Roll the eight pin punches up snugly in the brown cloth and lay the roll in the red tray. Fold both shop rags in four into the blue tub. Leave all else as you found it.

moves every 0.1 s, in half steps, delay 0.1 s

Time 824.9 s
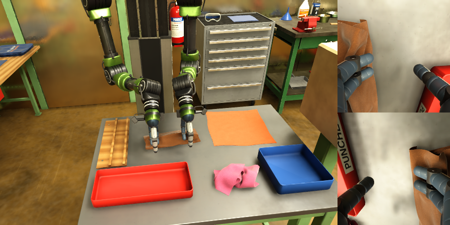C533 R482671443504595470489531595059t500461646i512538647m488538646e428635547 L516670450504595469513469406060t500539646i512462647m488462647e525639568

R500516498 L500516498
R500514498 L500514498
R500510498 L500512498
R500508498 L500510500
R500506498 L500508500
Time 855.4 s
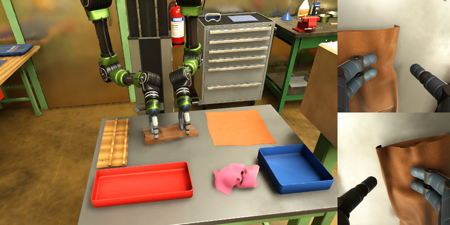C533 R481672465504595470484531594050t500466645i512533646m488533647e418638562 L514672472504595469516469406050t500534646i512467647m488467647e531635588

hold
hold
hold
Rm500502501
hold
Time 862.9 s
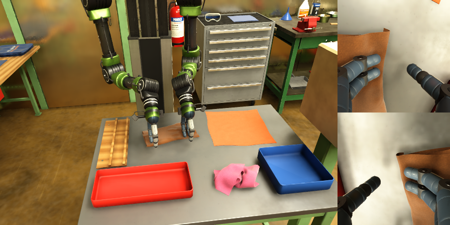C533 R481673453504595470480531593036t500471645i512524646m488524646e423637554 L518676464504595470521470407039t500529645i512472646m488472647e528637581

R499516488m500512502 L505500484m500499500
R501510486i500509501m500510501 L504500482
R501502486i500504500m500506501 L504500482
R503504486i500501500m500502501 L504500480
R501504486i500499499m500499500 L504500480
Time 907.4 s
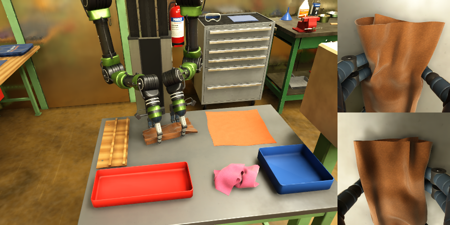C533 R481678471500600501465499594074t500455645i512543647m488547647e423637555 L508678482500600500535500406071t500545645i512456647m488458647e530637579

Rt500502500i500499500m500496500
hold
Rt500505500i500497500m500493500
Rt500508500i500495500m500490500 Lt500499500i500501500m500499500
R500498500t500512499i500492499m500488499 L500498502t500497500i500502500m500502500
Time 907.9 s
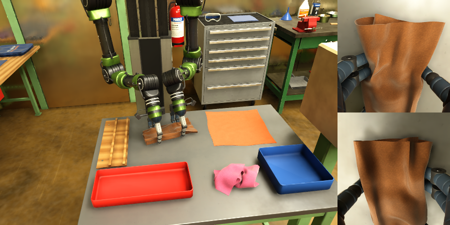C533 R481678471500600501465499594073t500455645i512543647m488547647e423637555 L508678482500600500535500406071t500545645i512456647m488458647e530637579

R500496500t500512499m500488499 Lt500492500i500506500m500506500
Rt500512499i500492499m500487499 Lt500487499i500509499m500509499
R500496502 L500496502t500486499i500510499m500509499
R500496502i500491500
R500496502 L500496502t500487499i500510499m500509499
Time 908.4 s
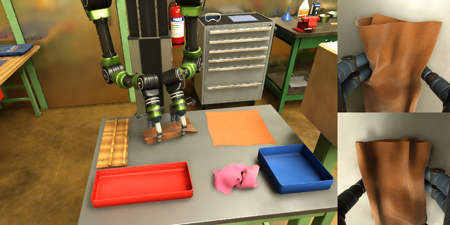C533 R481677471500600501465499594069t500457645i512542646m488546646e423637555 L508677482500600500535500406068t500543645i512457646m488460647e530637579

R500496502t500512499m500487500 L500496502502500500500t500492500i500507500m500505500
R500496502502500500500t500509500i500494500m500488500 L500494502t500494500i500506500
R500496502t500505500i500496500m500491500
Rt500505500 L500494502
R500498502 Lt500494500
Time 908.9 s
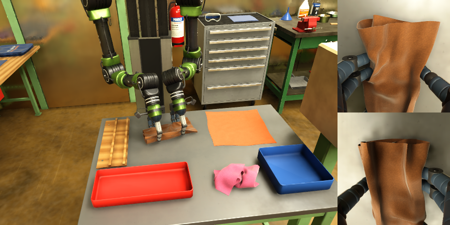C533 R481676471500600501465499594065t500459645i512539647m488544647e424637554 L508676482500600501535501406065t500542645i512458647m488461647e529637578

R500498502t500506500i500496500m500491500 Lt500494500i500506500
Rt500507499 Lt500494500m500504500
Rt500508499i500495499m500490499 Lt500494500
Rt500505500i500497500m500492500 Li500505499m500504499
Rt500505500i500497500 Lt500494499m500505499
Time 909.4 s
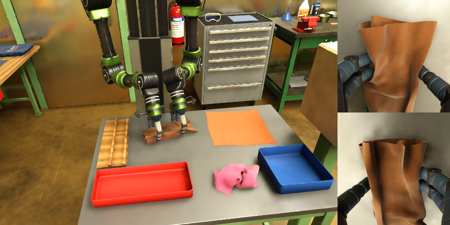C533 R481675471500600501465499594060t500462645i512537646m488541647e424637554 L508676482500600501535501406061t500540645i512460647m488463647e529637578

Rt500505500i500497500m500492500 Li500506499
Li500505500
R498502502 L500500502t500494500i500505500
Lm500504500
hold
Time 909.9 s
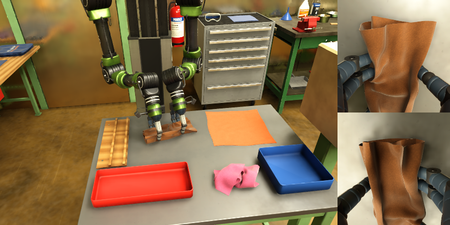C533 R481675471500600501465499594060t500462645i512537647m488541647e424637554 L508675482500600501535501406058t500538645i512461646m488465646e529637578

Li500506500m500504500
hold
hold
Lt500494499m500504499
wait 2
Lm500504500
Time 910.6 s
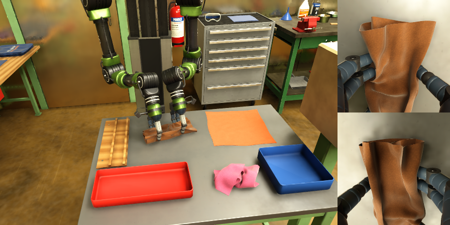C533 R481675471500600501465499594060t500462645i512536647m488541647e424637554 L508675482500600501535501406056t500537645i512462646m488466646e529638578

Lt500494500i500506500
Lt500493499i500507499m500505499
Lt500492499i500508499m500506499
Lt500491499i500509499m500507499
Lt500490499i500509499m500507499
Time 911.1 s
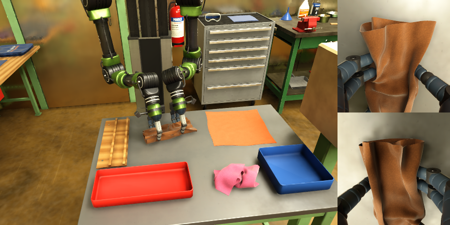C533 R481675471500600501465499594060t500462645i512536647m488541647e424637554 L508675482500600501535501406053t500536645i512463646m488467646e529638578

Lt500490498i500510499m500508499
Lt500489498i500510499m500508499
Li500511499m500508499
Lm500508499
hold
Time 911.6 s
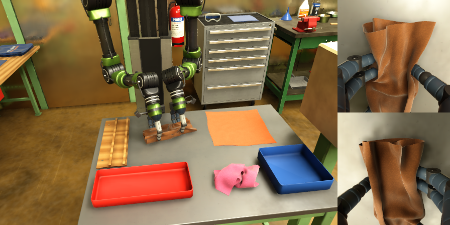C533 R481675471500600501465499594060t500462645i512536647m488541647e424637554 L508675482500600501535501406049t500533644i512465646m488469646e529637578

Lt500492499i500509499m500507499
Lt500493499i500508499m500506499
Lt500494499m500505499
Li500507499
Lt500494500
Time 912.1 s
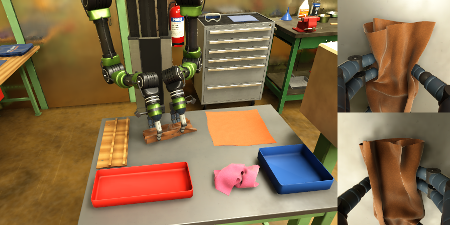C533 R481675471500600501465499594060t500462645i512536647m488541647e424637554 L508675482500600501535501406049t500533645i512465647m488469646e529638578

hold
hold
Lt500493499
Lt500494499
Li500506499
Lt500495499m500504499
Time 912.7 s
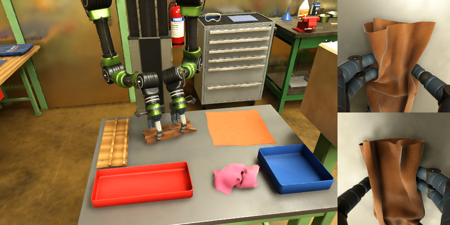C533 R481675471500600501465499594059t500462645i512536647m488540647e424637554 L508675482500600501535501406049t500533645i512465647m488469646e529638578

hold
Lm500504500
Lt500493499i500507499m500505499
Lt500492499i500508499m500506499
hold
